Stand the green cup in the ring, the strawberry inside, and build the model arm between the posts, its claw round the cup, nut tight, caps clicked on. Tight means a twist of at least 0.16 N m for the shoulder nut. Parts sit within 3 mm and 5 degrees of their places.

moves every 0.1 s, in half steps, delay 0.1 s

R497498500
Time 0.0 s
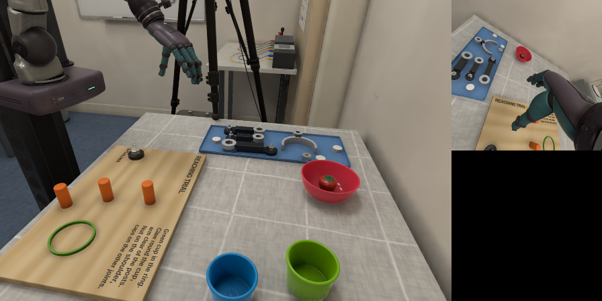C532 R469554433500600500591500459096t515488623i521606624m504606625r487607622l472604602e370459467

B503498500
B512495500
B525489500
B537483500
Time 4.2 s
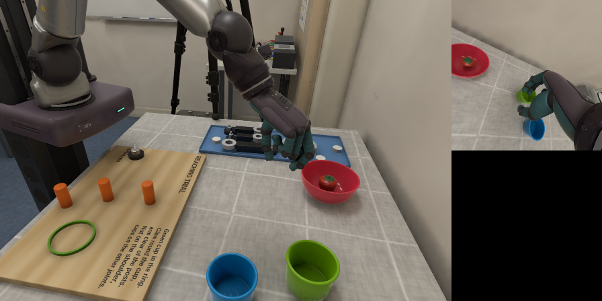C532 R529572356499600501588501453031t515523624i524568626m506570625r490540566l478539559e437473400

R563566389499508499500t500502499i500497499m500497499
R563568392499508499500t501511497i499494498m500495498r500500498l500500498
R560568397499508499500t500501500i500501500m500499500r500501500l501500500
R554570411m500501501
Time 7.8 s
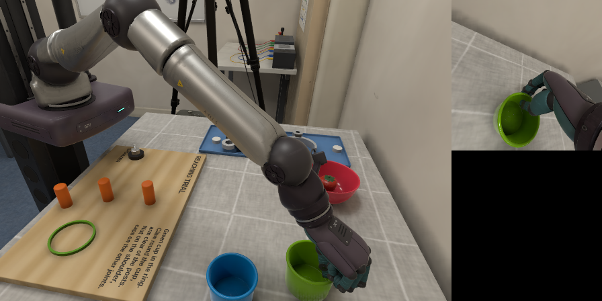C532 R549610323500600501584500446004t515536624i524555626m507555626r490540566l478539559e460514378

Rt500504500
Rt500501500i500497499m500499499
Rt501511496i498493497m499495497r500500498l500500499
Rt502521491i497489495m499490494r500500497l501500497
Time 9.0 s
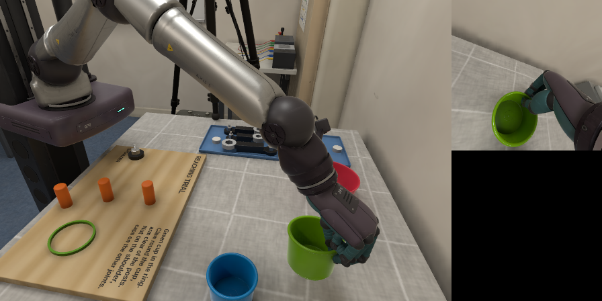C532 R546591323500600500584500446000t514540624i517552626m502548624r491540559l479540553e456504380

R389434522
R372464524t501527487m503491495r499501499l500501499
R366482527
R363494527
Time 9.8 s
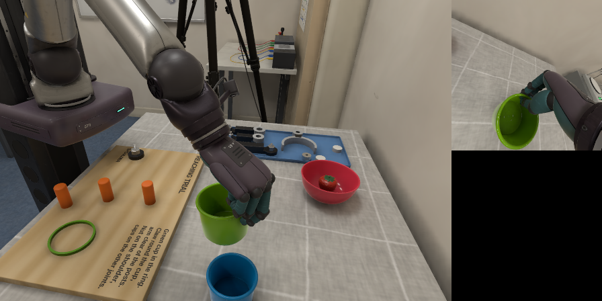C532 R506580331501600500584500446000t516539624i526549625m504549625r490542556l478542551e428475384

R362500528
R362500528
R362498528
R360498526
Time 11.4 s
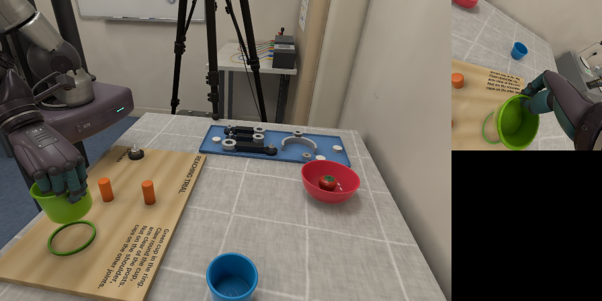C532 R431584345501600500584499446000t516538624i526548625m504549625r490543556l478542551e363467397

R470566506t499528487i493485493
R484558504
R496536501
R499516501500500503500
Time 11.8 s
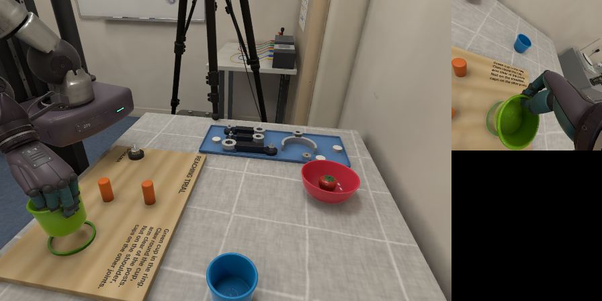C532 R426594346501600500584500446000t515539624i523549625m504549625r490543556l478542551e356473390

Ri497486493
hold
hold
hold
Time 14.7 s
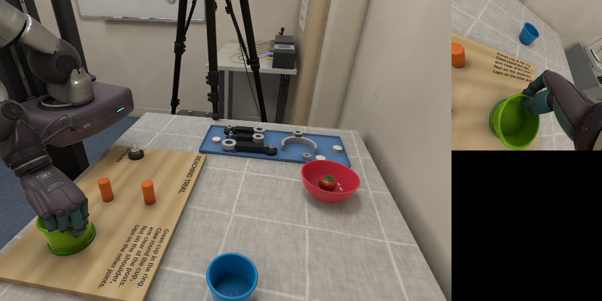C532 R427605345496600501584504446000t514537624i522551626m504551625r490543556l478542551e359479376

Rt500492500i501515500m501510500r500500504l501498505
Rt501495500m502507500r500499503l500499504
Rt501500500i501504499r500497504l501498504
Ri501499500r500498504l501499504
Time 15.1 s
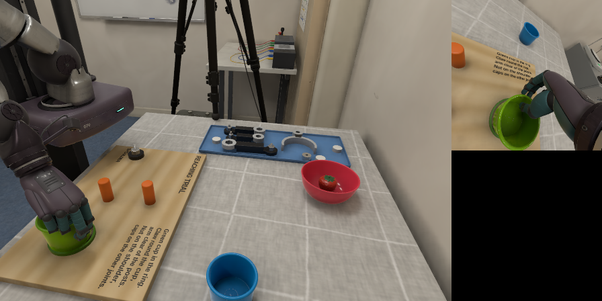C532 R427606345496600501584504446019t514529624i522564626m505562625r490542560l478540554e359480376

Rt500502500i501498500m501500500r500498504l501500504
Rr500500502
Rr500500502
Rl500500501
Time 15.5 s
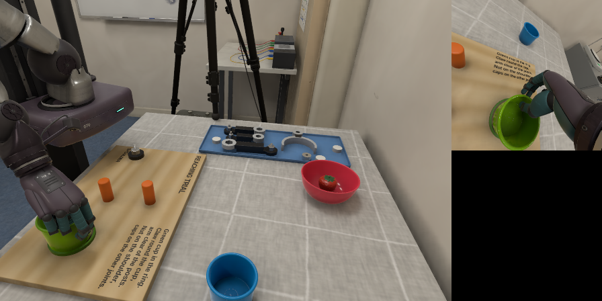C532 R427606345496600501584504446016t515531624i524563626m506562625r490540565l479539559e359480376

Rr500500502
R501494501
R501474501
R507450504
R534432512
R567428525500498500500
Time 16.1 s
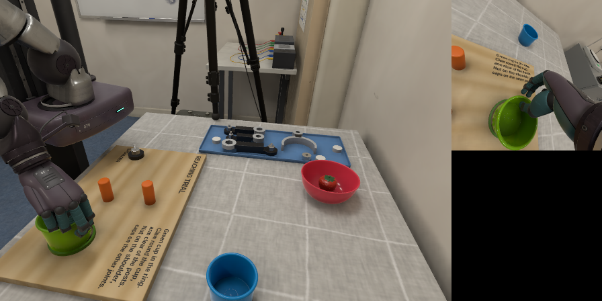C532 R427602345496600501584504446016t515531624i524563626m506562625r490540566l479539560e361477379

R603448537500494500500
R624470545500492500500
R636490548500490497500
R638496548500488497500
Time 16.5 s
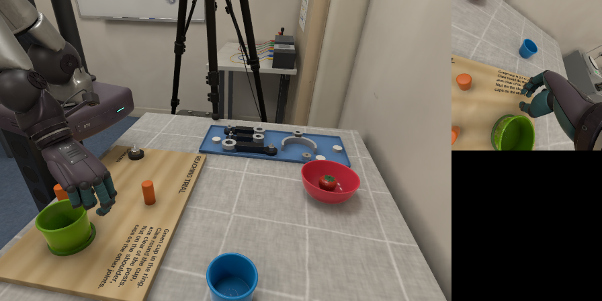C532 R441593350496600501586504448016t515531624i524563626m506562625r490540566l479539560e375468386

R638498548500488497500
R638498548499488499500
R640498550499488499500
R641498551499488499500
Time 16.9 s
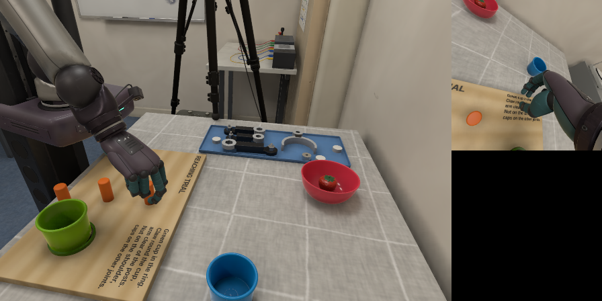C532 R464593358496600501589504454016t515531624i524563626m506562625r490540566l479539560e394467384

R641498551500488497500
R640498553500488497500
R638498551500488497500
R640496550499488499500
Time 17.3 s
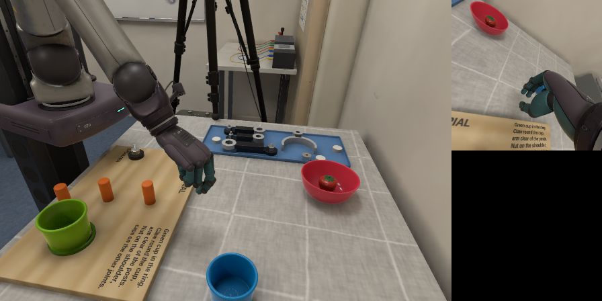C532 R487593366497600501592503460016t515531624i524563626m506562625r490540566l479539560e415467389

R638496551499488499500
R640496553497488497500e612530587
R638496551499488496500e606538590
R640496550499486496500e602546588
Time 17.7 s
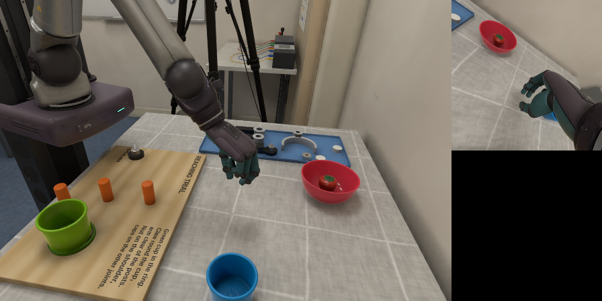C532 R510593374497600501594503466016t515531624i524563626m506562625r490540566l479539560e434471401

R640496550500486497500e595554584
R640496550499488499500e588562576
R637498550499488499500e581568569
R637498550499488499500
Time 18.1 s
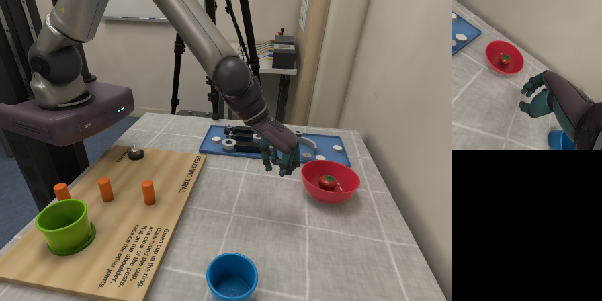C532 R534592382499600500596501473016t515531624i524563626m506562625r490540566l479539560e451479416

R636498548500488497500
R633500548500490497500
R619508542500492497500
R602518536500494497500
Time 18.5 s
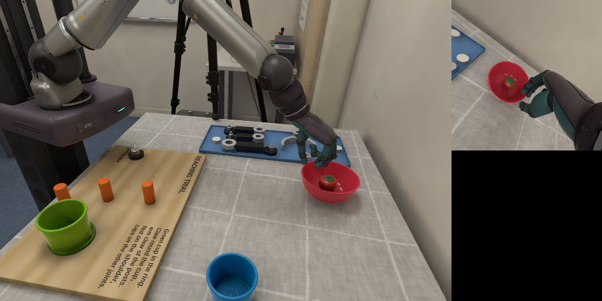C532 R556592390499600500598501479016t515531624i524563626m506562625r490540566l479539560e463492425

R571534524
R542542513500498497500
R517536506
hold
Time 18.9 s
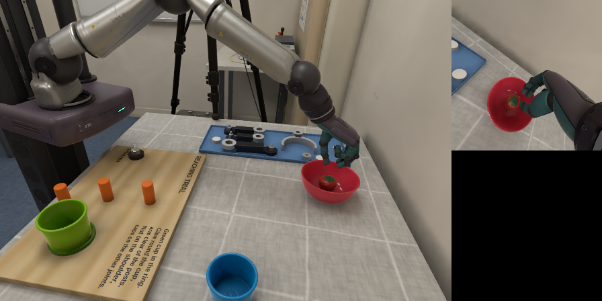C532 R571597395499600500598501482016t515531624i524563626m506562625r490540566l479539560e471505427

hold
hold
hold
hold
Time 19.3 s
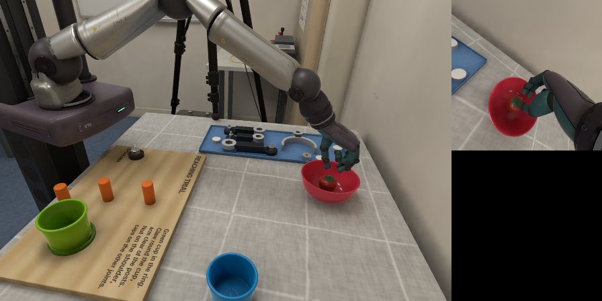C532 R572600395500600500598500482016t515531624i524563626m506562625r490540566l479539560e471506427

hold
R497496497
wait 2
Rt500488500i500512500m500512500
Rt500479500i500521500m500521500
hold
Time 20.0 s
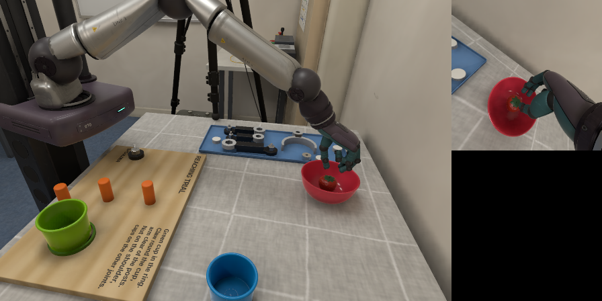C532 R572600395500600500598500482030t515525624i524570626m507569625r490540566l479539560e471506427

hold
hold
hold
hold
hold
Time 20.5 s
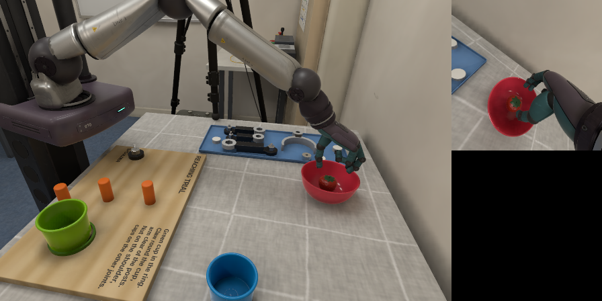C532 R572600395500600500598500482058t515510624i524583626m506583625r490540566l479539560e471506427

R496508498
R494526497
R492546497
R494556497
R496556498
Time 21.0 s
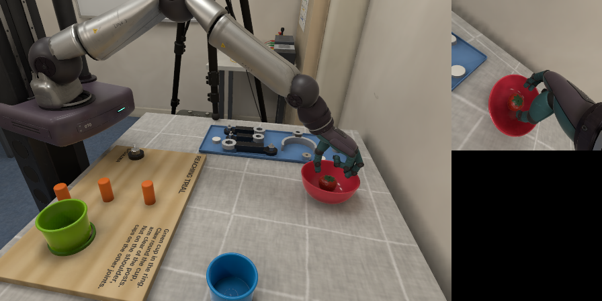C532 R571604394500600500598500482058t515510624i524583626m506583625r490540566l479539560e472508426

R497548500
R497534500
hold
R497506497
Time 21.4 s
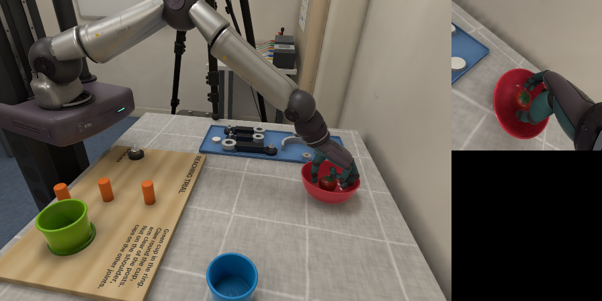C532 R571612395500600500598500482058t515510624i524583626m506583625r490540566l479539560e474512424

hold
hold
hold
Rt500506500i500495500m500495500
hold
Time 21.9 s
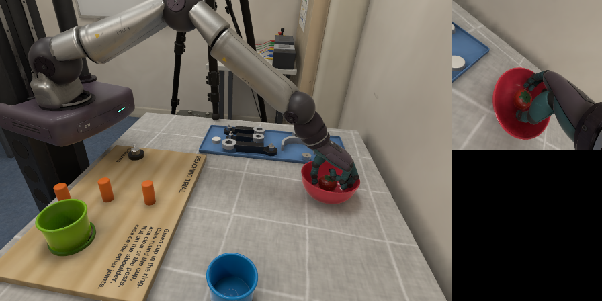C532 R571613394500600500598500482058t515510624i524583626m506583625r490540566l479539560e474513424

Rt500505500i500495500m500495500
Rt500504500i500495500m500495500
Rt500504500i500495500m500495500
Rt500504500i500498500m500495500
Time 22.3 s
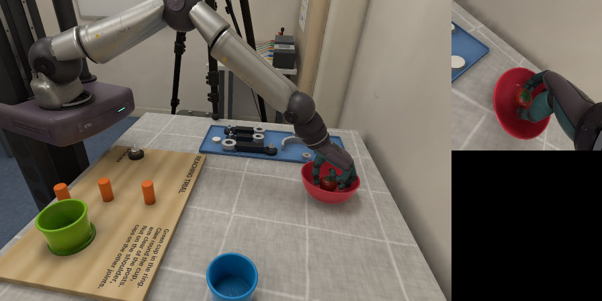C532 R571613394500600500598500482045t515516624i524577626m506576625r490540566l479539560e474513424

Rt500499500i500500499m500495500
Rt500503500i500497500m500499500
Rt501509499i499495499m500498499r500501498l500500498
Rt501515498i499493499m500496498r500500497
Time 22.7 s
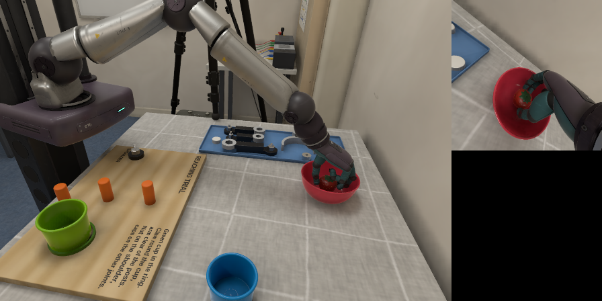C532 R571613394500600500598500482044t515516625i524575625m506574626r490540566l479539560e474513424

Rm500495498r500500497l501500497
Rt501514498i499492499m500494499r500500497
R497494500r500500497l501501497
R497474500r500500497e497492511
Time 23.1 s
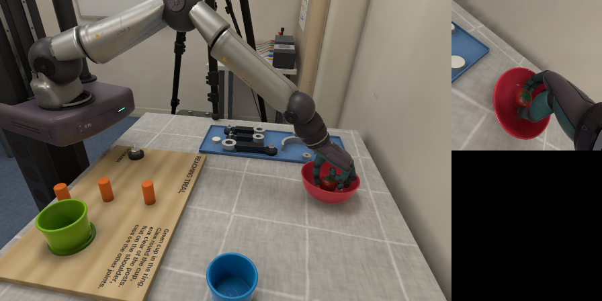C532 R571613394500600500598500482042t515518624i524575625m506573625r490540562l479539556e474513424

R497448500r500500497l500500498e491478517
R493414498r500500497l500500498
R485390495
R462382489500498500500r499501498l500501498
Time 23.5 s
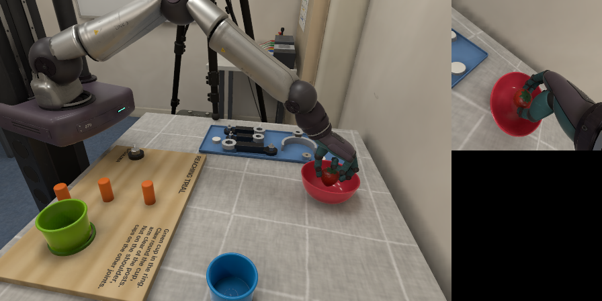C532 R570604394500600500598500482042t515518624i524575625m506573625r491540559l479540553e473509426

R436388481
R405414471
R384442466500498500500r500501499l500501499
R368470465501496501500e422408461
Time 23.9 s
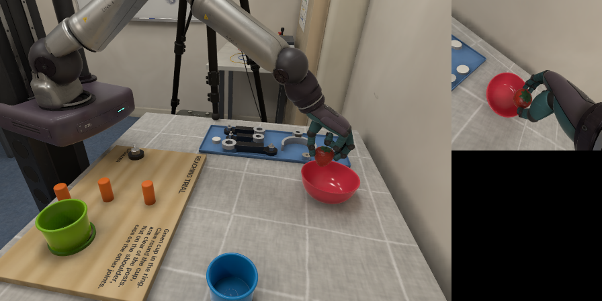C532 R560587391501600500599499483042t515518625i524575625m506573625r490541557l479541552e464494426

R364488463
R361496463500496503500i500492499r500502499
R361500463499496501500
R360498461500494500500
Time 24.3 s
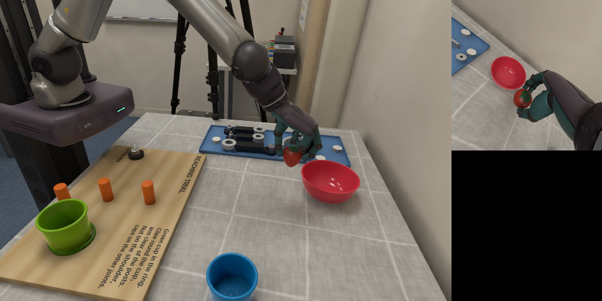C532 R538585385500600500599500485042t515518625i524575625m507573625r490542556l478542551e451479418

R361498460
R361498460501496501500
R363500461501496501500
R361500463e405470454
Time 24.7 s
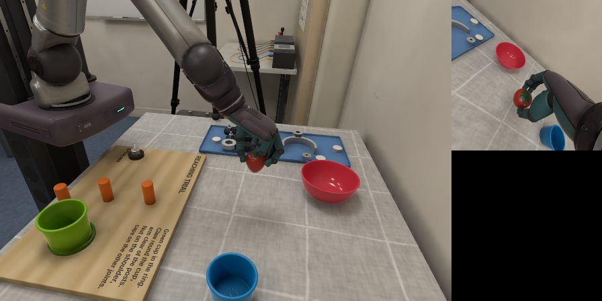C532 R516585378501600500599499487041t515518625i524575625m507573625r490543556l478542551e435470405

R361500463500496500500e406472464
R361500463500496500500
R363500461500496500500
R363500461500496500500
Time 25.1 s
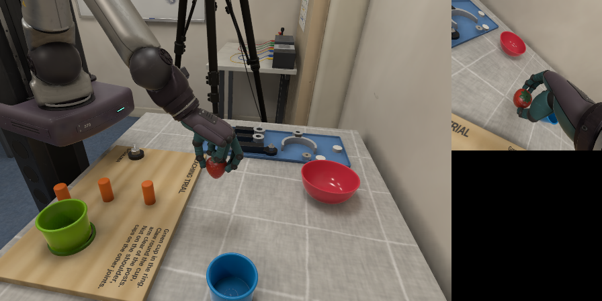C532 R493585372501600500599499489041t515518625i524575625m507573625r490543556l478542551e419465398

R361500463501496501500
R361500463501496501500
R363502461500496503500
R363502461500496500500
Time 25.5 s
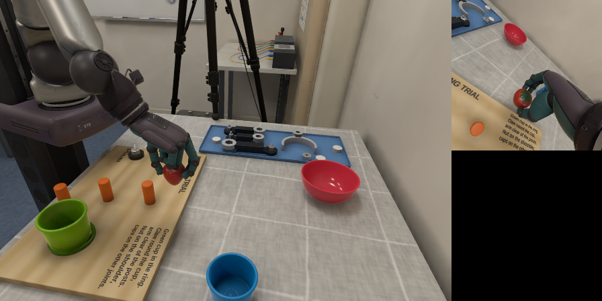C532 R471585366501600500600499491041t515518625i524575625m507573625r490543556l478542551e407462399

R363500461500496500500
R361500463500496500500
R363500464
R365502464501496501500
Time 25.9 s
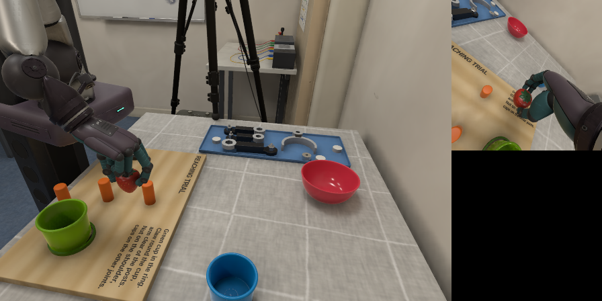C532 R448585359501600500600499494041t515518625i524575625m507573625r490543556l478542551e400460401

R368502464501496501500
R379506465
R393510471
R419520477
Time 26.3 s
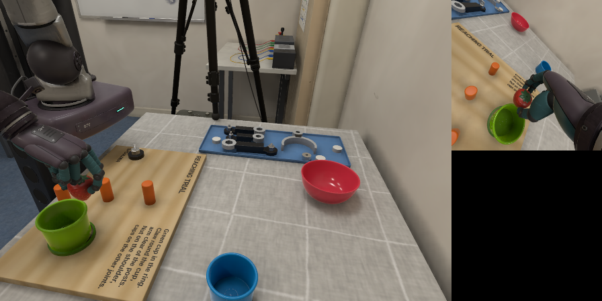C532 R427586353501600500600499495041t515518625i524575625m507573625r490543556l478542551e396460399

R441526484
R468522492
hold
hold
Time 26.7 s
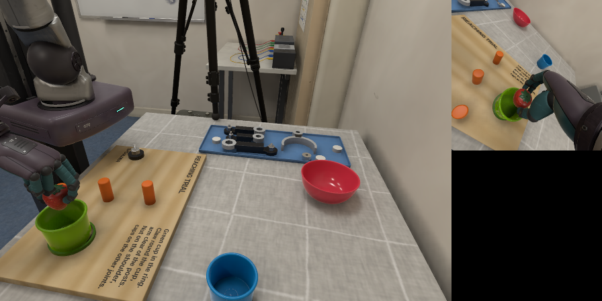C532 R418589351501600500600499495041t515518625i524575625m507573625r490543556l478542551e393462393

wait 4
R501502501
hold
hold
hold
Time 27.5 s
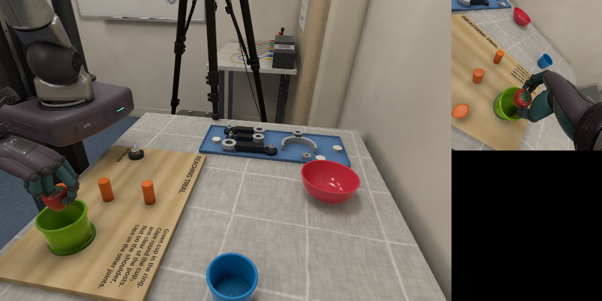C532 R418590351500600500600500495041t515518625i524575625m507573625r490543556l478542551e393463392

hold
R499514501
R499528501
R496542501
R496546501
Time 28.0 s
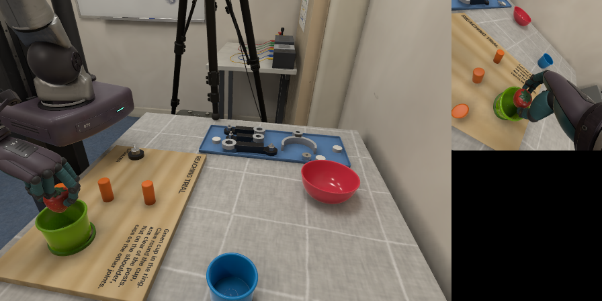C532 R418592351500600500600500495041t515518625i524575625m507573625r490543556l478542551e393463390

R497542500
R497536500
hold
R499510501
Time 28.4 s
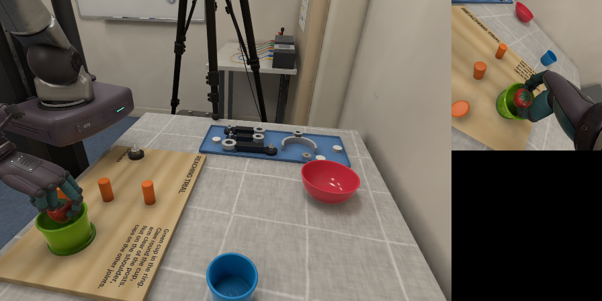C532 R417599351500600500600500495041t515518625i524575625m507573625r490543556l478542551e392467383

hold
Rt502514498i498492499
hold
hold
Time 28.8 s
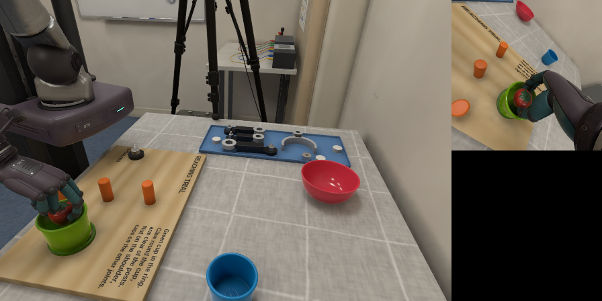C532 R417600351500600500600500495041t515518625i524575626m507573625r490543556l478542551e392468382

Rt501507499i500496499m500497499
Rt499500500i501500500m501500500
Rt499498500i500502500m500502500
Rt500497500i500504500m500504500
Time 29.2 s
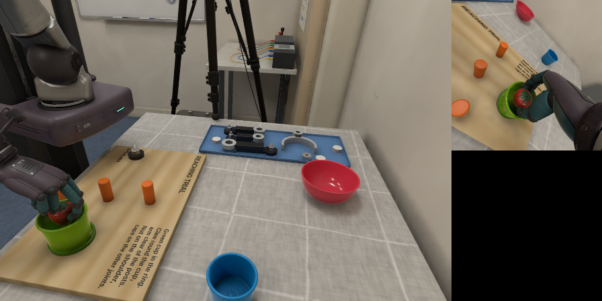C532 R417600351500600500600500495043t515517625i524575626m507573625r490543556l478542551e392468382

Ri500503500
Rm500503500
Rt499500500r500499502l500499501
Rt499500500
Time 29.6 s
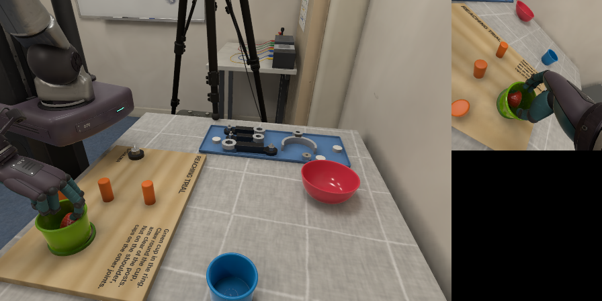C532 R417600351500600500600500495049t515514625i524579626m507577626r490543556l478542551e392468382

Rt499500500
Rt501500500l500500501
hold
hold
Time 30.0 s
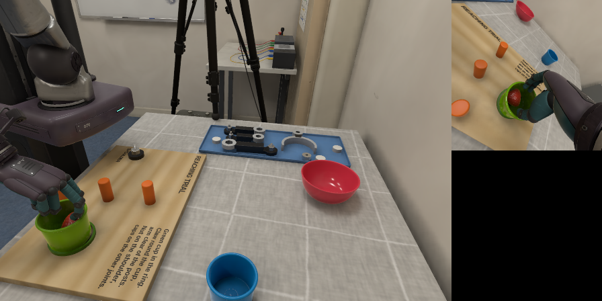C532 R417600351500600500600500495049t515515625i524579626m507578626r490542558l478541552e392468382

hold
hold
hold
R500488500
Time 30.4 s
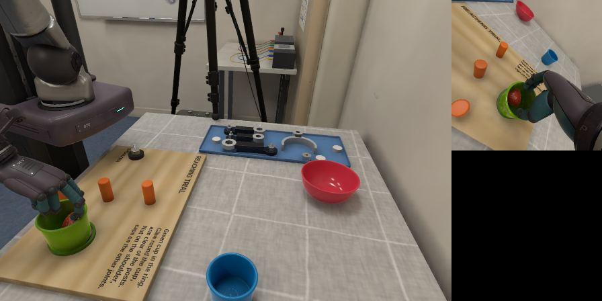C532 R417600351500600500600500495049t515515625i524579626m507578626r490542558l478541553e392468382

R500474500
R499460501r500500502l501500502
R500456503r500500503
R500466503t500501500r500500504l501498503
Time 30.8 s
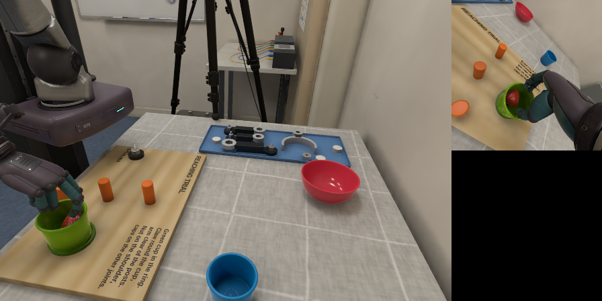C532 R417597350500600500600500495049t515514625i524579626m507578626r490542558l478541553e392466385

Rr500500503l500498503
Rl500499504
Ri499499500r500500502l500500502
Rl501500502
